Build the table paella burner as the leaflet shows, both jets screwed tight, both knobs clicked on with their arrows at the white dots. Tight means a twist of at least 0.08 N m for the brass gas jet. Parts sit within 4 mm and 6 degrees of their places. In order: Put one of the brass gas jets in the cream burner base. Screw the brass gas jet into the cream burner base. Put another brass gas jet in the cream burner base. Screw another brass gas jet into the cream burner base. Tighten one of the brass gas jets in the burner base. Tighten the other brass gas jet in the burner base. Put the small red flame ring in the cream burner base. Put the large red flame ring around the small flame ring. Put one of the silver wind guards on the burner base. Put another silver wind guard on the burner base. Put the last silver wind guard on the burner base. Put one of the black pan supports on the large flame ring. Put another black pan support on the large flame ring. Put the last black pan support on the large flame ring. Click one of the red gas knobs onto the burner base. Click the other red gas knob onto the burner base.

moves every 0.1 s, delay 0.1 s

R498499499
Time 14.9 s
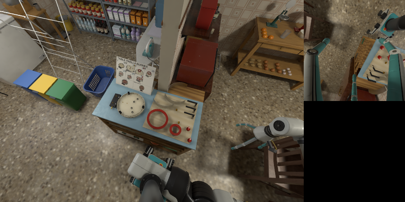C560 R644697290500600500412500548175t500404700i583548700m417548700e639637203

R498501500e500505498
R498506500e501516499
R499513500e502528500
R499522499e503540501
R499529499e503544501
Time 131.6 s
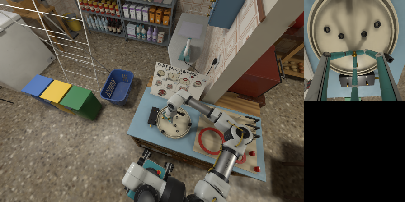C561 R534733340499600500421499439011t500488698i511505699m492507699e605650286

R499498499500506499500i473492489m518481490
R499499499500499500500
hold
hold
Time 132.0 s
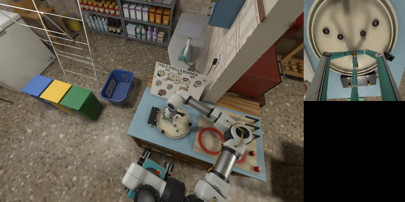C561 R534733339500600500419500441011t500488698i511505699m491507699e605650286

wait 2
Rt500511496i480494492m514486493
Rt500504499i493498498m505495498
Rt500499500i501500500m499500500
Rt500499500i501501500m499501500
Rt500498500i501501500m498500500
Rt500498500i501502500m498500500
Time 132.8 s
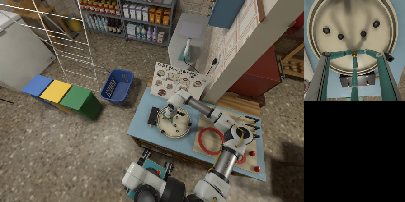C561 R534733339499600500420499440016t500485699i513506699m489508699e605650286

Rt500494500i505503500m494503500
Rt500488500i510506500m488506500
Rt500483501i514509500m485508500
Rt500482501i516510500m483509500
Rt500482500i516510500m483509500
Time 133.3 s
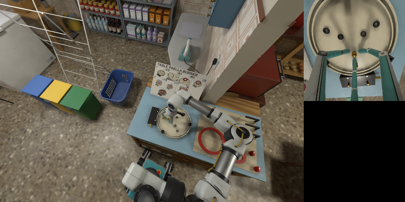C561 R534733339499600500420499440039t500473699i522512699m478513699e605650286

R498499500t500482500i516509500m476514500
Rt500482500i516509500m468519500
Rt500483500i515509500m460524499
Rt500487500i512507500m454527498
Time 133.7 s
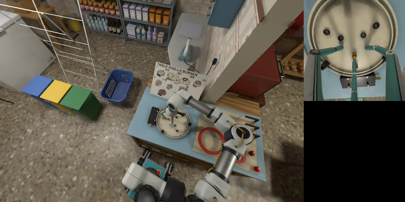C561 R535733339500600500420500440075t500449699i542524699m472516698e604650286

Rt500493500m450529496
Rm446531494
Rm443532493
Rm442533491
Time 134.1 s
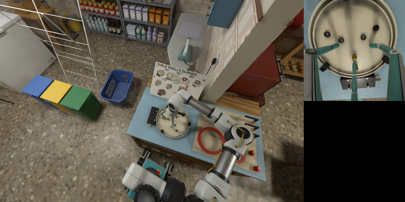C560 R535733340500600500420500440097t500437699i554531699m467520698e603650287

Rm442533491
hold
Rm443532491
hold
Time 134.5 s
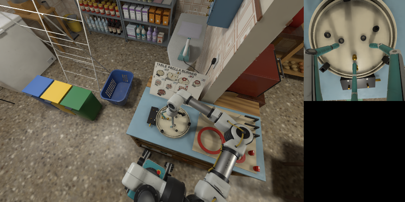C560 R534733340500600500420500440098t500437699i554531699m466520698e602650287

hold
hold
Rm442532491
hold
hold
hold
hold
hold
Rm442531491
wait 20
R487498504m441531491
R487493504
R488488503
R492479501
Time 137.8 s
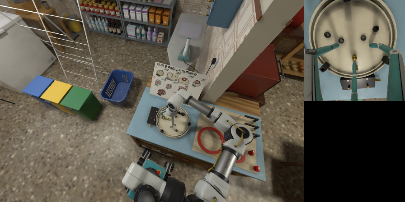C560 R534733340500600499420500440098t500437699i554531699m466520699e601650288

R498471497501498502500m443530490
R511470489502495502500
R535481477501492501500m511497502
R555488468500490501500m531485508
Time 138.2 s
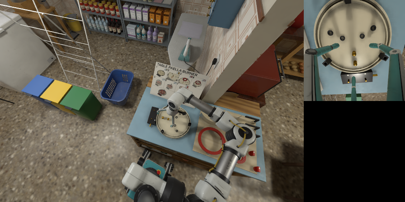C561 R536726338500600500421500438140t500437699i554531699m410549690e606646285

R566489461500488501500m532484508
R570489457500486500500m519490504
R571489456500485499500e545496429
R571490456499485499500e539496427
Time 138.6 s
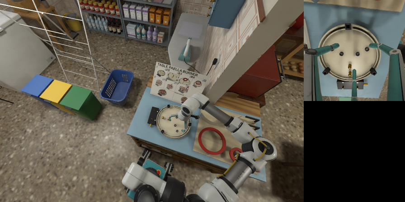C561 R555723327499600501429500429116t500437699i554531699m442533699e622645266

R570490456499485499500e534498424
R570490456499485499500e529499421
R571490456500485499500
R571490456500485499500
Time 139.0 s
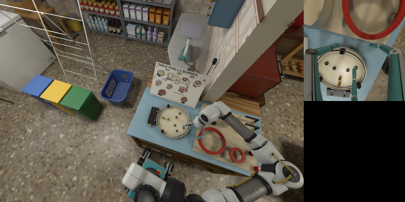C561 R578720313499600501442500418113t500437699i554531699m445532700e633644243

R571490456499485499500
R571490456499485499500
R571490456499485499500
R571490456500485500500
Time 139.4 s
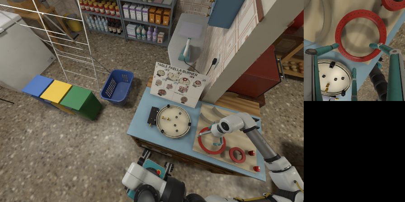C561 R601717299500600501457500410113t500437699i554531699m445532700e637645218

R572489456500485500500
R572491456500485499500
R570493456499486499500
R565501459499487499500
